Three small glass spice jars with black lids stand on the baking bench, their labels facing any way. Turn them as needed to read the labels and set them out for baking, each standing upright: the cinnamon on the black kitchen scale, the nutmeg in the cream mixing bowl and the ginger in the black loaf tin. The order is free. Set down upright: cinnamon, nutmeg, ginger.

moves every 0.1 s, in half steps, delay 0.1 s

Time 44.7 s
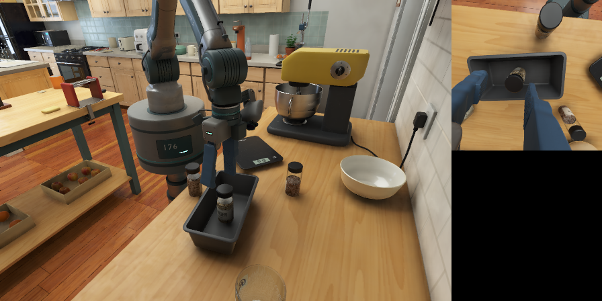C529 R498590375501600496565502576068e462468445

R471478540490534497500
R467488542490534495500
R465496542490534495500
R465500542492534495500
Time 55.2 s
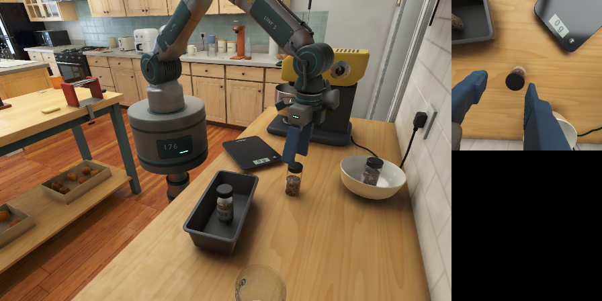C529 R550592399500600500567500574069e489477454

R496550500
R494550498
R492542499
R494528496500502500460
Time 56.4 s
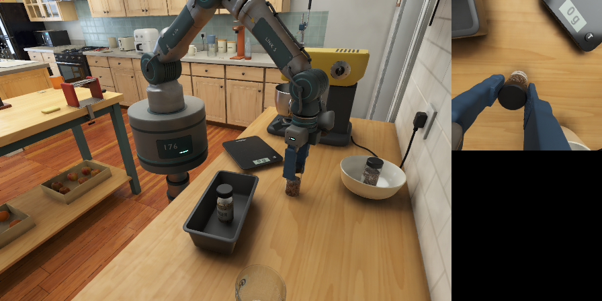C529 R549607398500600500567500574042e493484450

hold
hold
R496476504
R493456512
R480446537500496500500
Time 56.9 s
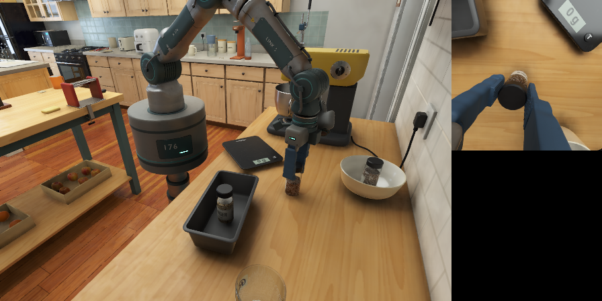C529 R549606398500600500567500574042e492483450

R468452566500494500500
R461462585500494500500
R458476593500492500500
R458486595500490502500
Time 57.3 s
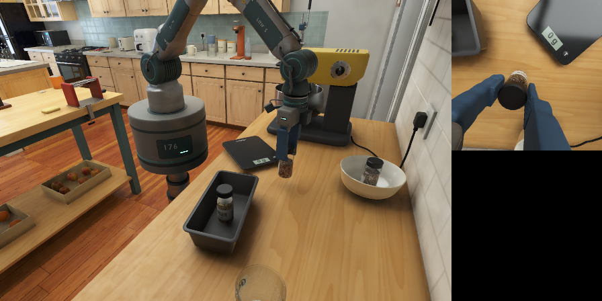C529 R544596410501600499565500576042e486471459

R456492595502490502500
R456494595502488502500
R456494597502488500500
R456494597502486500500
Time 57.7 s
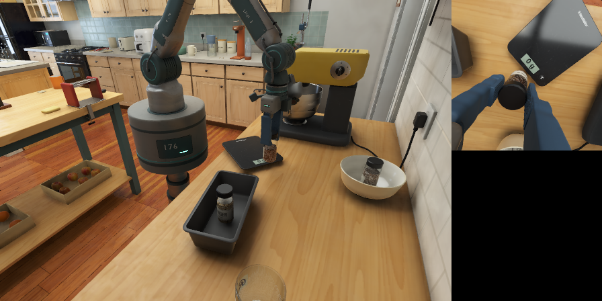C529 R535595431500600499558500581042e479462471

R456494597502486500500
R460496593500486502500
R462498587500486502500
R468504568502486500500
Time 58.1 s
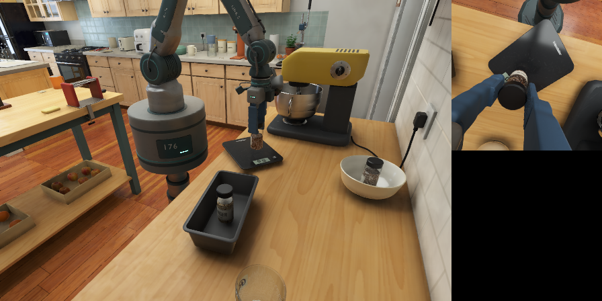C529 R526594451500600499550501587042e473455481

R477506548502490500500
R488506525
hold
R498500502
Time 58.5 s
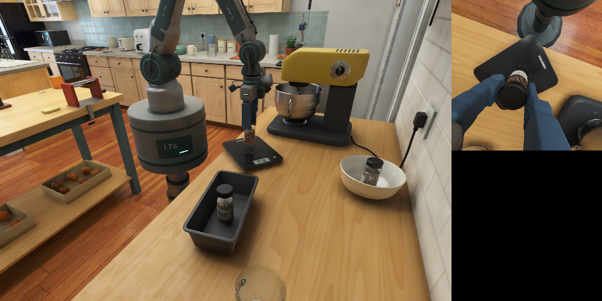C529 R521595462500600499543501590042e470453486

hold
hold
hold
R496510500
R498524500
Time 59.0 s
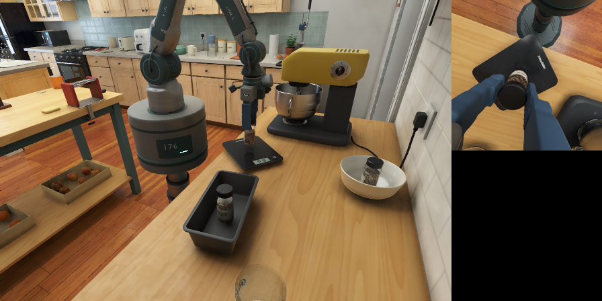C529 R521596462500600500543500590042e471453486

R498528502
R498524502
R496518502
R498510500
